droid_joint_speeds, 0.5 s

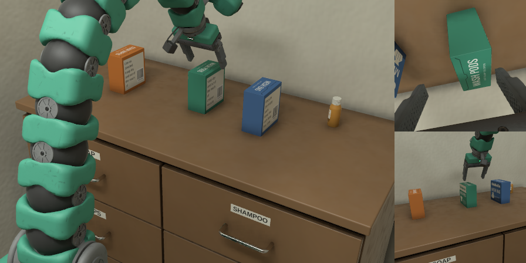R joints -11 6 2 20 -10 17 14, 658 76 1300, 52 0 -86, 0 100 0, 90. Torso joints 432. Camera -412 -566 1776, 74 46 -49, 53 -85 1

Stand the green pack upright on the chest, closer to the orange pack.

[-0.04, 0.01, -0.02, -0.01, 0.03, 0.01, 0.03, 0.18, 0.000]
